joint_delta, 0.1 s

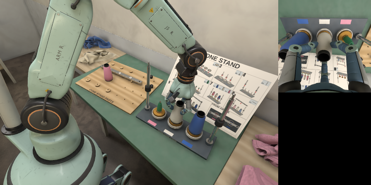R joints 43 16 111 10 46 -105, 308 -297 911, 0 1 -100, 57 82 1, 37, tips 0 -28 146, 22 12 146, -24 13 146. Torso joints 210. Base. Camera -157 -409 1397, 62 42 -66, 55 -84 -1

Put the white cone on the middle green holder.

R500503503501492499485t500516493i483489491m521487490 B500500500
